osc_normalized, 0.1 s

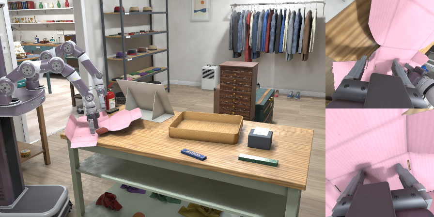R 517 -41 796, 8 0 -100, 1 -100 0, 94. L 542 159 889, 19 -33 -92, 17 -91 37, 74. Base. Camera 1036 -1930 1514, -3 95 -30, 100 3 -2

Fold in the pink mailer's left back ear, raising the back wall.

[0.000, 0.001, -0.003, 0.000, 0.000, 0.000, -1.00, 0.029, 0.010, -0.097, -0.030, 0.000, 0.001, -0.58, 0.000, 0.000, 0.000]
